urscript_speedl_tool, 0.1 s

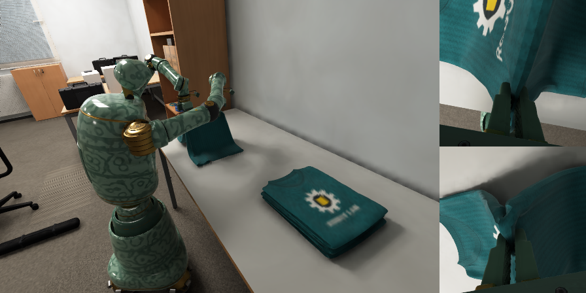R -49 444 1220, -8 98 19, 47 20 -86, 7. L -215 441 1136, 3 100 1, 47 -1 -88, 7. Base. Camera 623, -4 48 88, 100 9 0

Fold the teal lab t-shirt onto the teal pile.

speedl(in_tool([0.004, -0.022, -0.074, 0.14, 0.04, 0.04]), a=5) # right
rq_move(243) # right
speedl(in_tool([0.000, -0.011, -0.079, 0.00, 0.05, 0.00]), a=5) # left
rq_move(243) # left
set_base([0.000, 0.000, 0.00])
